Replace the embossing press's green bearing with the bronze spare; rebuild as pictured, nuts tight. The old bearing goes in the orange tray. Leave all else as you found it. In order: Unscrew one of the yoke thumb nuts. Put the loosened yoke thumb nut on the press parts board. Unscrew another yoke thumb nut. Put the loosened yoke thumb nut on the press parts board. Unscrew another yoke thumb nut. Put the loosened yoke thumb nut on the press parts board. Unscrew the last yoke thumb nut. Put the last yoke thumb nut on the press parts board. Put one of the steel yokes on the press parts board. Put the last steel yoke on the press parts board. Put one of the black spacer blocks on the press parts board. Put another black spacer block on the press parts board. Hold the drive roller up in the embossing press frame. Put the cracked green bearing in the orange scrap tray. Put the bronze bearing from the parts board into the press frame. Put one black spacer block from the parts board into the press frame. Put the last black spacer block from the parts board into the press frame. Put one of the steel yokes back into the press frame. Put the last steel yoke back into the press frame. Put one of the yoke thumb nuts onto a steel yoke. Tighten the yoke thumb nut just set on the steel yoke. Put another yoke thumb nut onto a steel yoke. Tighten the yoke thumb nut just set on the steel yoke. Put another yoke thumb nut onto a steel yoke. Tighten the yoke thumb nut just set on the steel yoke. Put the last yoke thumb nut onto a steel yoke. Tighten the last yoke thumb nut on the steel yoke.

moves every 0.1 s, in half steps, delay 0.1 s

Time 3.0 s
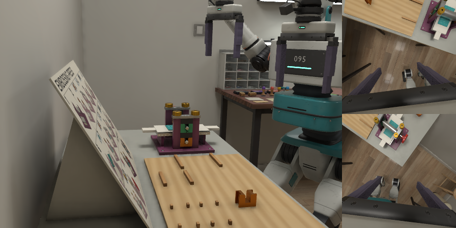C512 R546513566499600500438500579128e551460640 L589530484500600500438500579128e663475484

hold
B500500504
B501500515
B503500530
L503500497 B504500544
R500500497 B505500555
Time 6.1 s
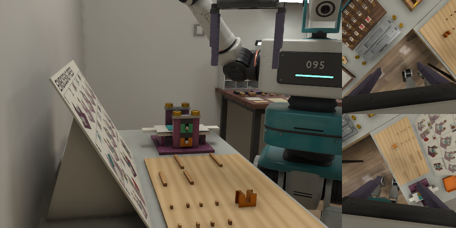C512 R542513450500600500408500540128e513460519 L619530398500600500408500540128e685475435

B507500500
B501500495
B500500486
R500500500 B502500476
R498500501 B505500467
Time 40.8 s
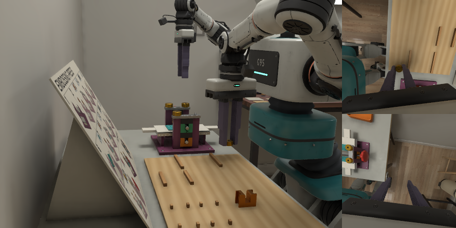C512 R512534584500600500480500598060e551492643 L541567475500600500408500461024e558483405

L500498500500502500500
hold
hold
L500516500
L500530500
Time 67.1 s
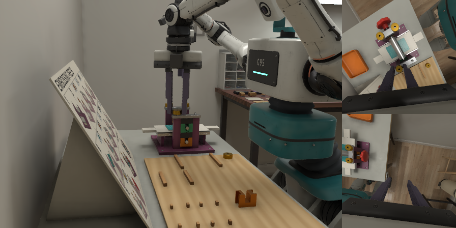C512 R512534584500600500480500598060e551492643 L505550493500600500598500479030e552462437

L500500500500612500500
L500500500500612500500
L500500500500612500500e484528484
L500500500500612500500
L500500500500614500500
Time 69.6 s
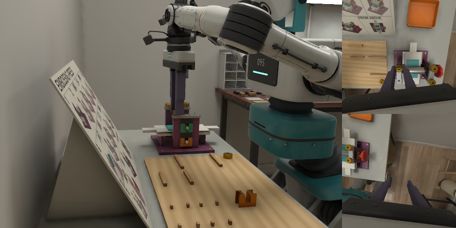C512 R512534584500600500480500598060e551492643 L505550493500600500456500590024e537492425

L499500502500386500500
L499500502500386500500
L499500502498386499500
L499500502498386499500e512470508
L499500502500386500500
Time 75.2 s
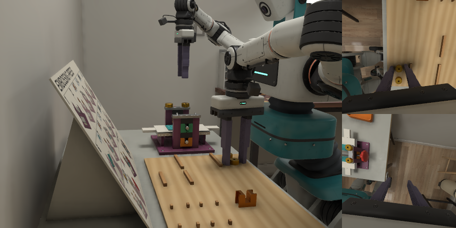C512 R512534584500600500480500598060e551492643 L543576464500600500407500463038e565493394

hold
L500478500
L499456502500502500500
L494448506500512500500
L489446513500526500500
L477438530500554500500e480468529
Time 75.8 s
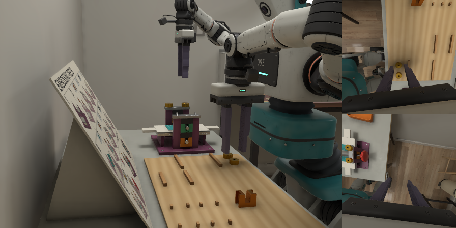C512 R512534584500600500480500598060e551492643 L542567465500600500405500470038e566491394

L466432545501580498500e460468543
L459430554501592498500e452474549
L458434555500594500500
L457446559500596500500
L451460564500596500500
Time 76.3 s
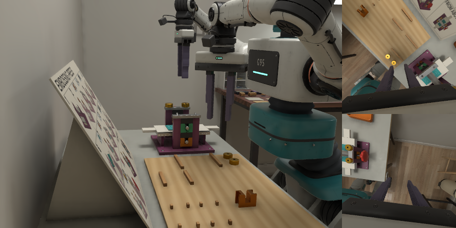C512 R512534584500600500480500598060e551492643 L532548478500600500411500546038e556483405

L447480571500596500500e439506568
L443494576502596501500e441510575
L440502579501596503500
L440504579501596503500
L440504579501594503500
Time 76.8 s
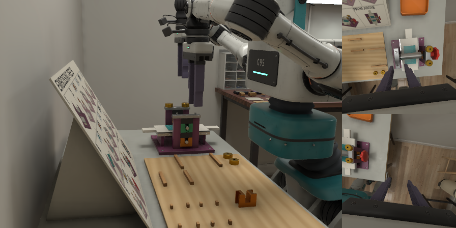C512 R512534584500600500480500598060e551492643 L517544499501600500484500599038e540486425

L440504579501594503500
L442504578501592503500e472516588
L446504573501586503500e480514584
L456502555501568503500e488510566
L469502536501546503500
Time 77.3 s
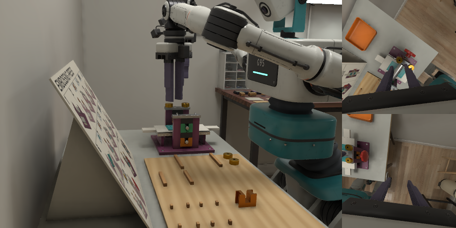C512 R512534584500600500480500598060e551492643 L502545520501600500564499577038e530492450

L484502516499524502500
hold
L498500499501500503500
L498500499
L498502499
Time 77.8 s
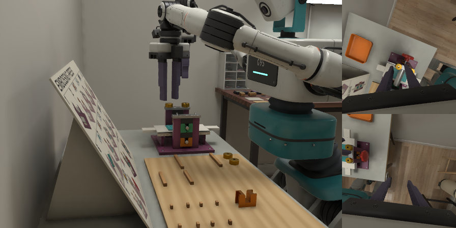C512 R512534584500600500480500598060e551492643 L499545523500600500575500566038e529493456

L500512500
L501522498
L501526498
L500522500500500500462
hold
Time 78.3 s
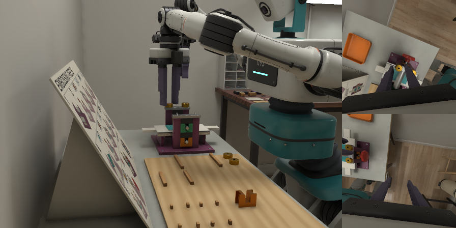C512 R512534584500600500480500598060e551492643 L499550523500600500575500566038e529495455

hold
L500500500
hold
hold
L500500500500490500500
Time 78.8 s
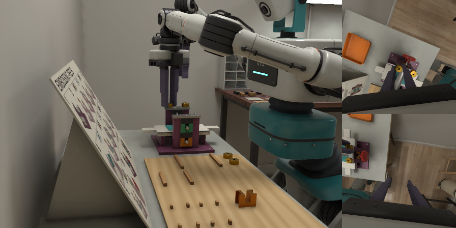C512 R512534584500600500480500598060e551492643 L499550523500600500575500566024e529495455

L500500500500450500500
L500500500500406500500
L500500500500386500500
L500500500500382500500
L500500500500382500500
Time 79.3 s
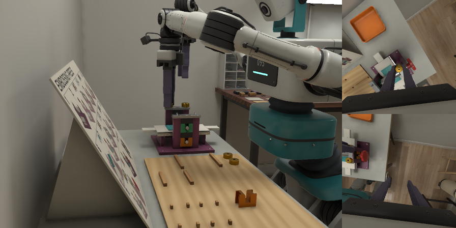C512 R512534584500600500480500598060e551492643 L499550523500600500513500599024e529493455

L500500500500382500500e508478503
L500500500500384500500
L499500502500384500500
L499500502500382500500
L499500502500382500500
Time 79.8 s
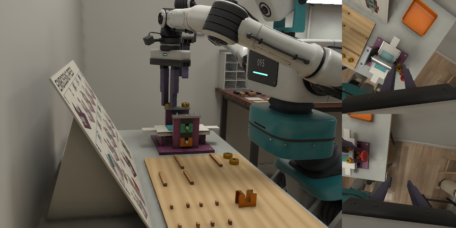C512 R512534584500600500480500598060e551492643 L499550523500600500416500555024e531488455

L499500502500382500500e510476508
L499500502500384500500
L499500502501384498500
L499500502501382498500
L499500502500382500500e513472511
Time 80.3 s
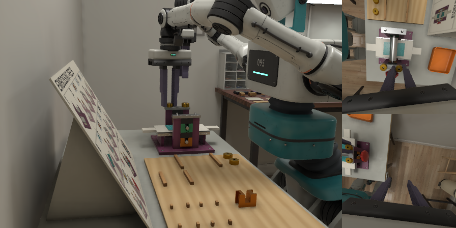C512 R512534584500600500480500598060e551492643 L499550523500600500415500448024e534483456

L497500501500384500500
L497500501500384500500
L497500501500382500500
L497500501500382500500e520472517
L497500501500382500500
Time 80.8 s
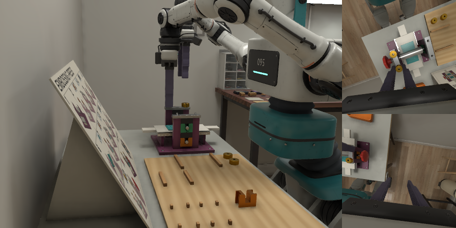C512 R512534584500600500480500598060e551492643 L499550523500600500510500401024e537476459

L497500501500382500500
L498500499499384502500
L498500499497384501500
L498500499498392499510
L498500499500432500507
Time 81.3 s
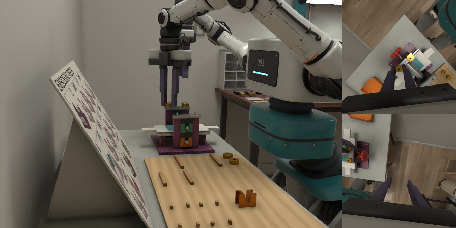C512 R512534584500600500480500598060e551492643 L499550523500600500594500465024e543468464

hold
hold
hold
hold
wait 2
L502500501500550500500
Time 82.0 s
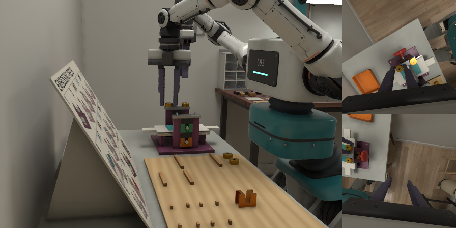C512 R512534584500600500480500598060e551492643 L499550523500600500599500484031e545467465

L502500501500600500500
L498502499500614500500e480522483
L498500499500616500500
L500500500500618500500
L500500500500616500500
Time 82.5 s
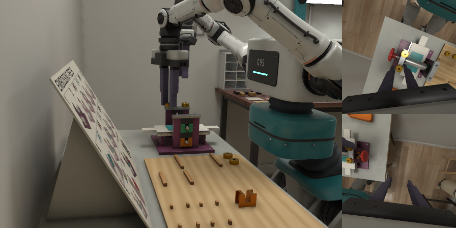C512 R512534584500600500480500598060e551492643 L499550523500600500556500417031e540472461

L500500500500616500500
L500500500500618500500
L500500500500618500500
L500500500502616501500e489520490
L500502500502616501500
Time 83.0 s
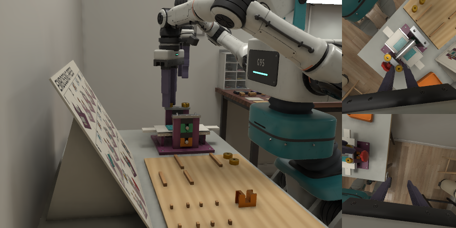C512 R512534584500600500480500598060e551492643 L499550523500600500449500414031e535479458

L500500500500616500500
L500500500500616500500
L500500500500618500500
L500500500500618500500
L500500500500616500500e494514500
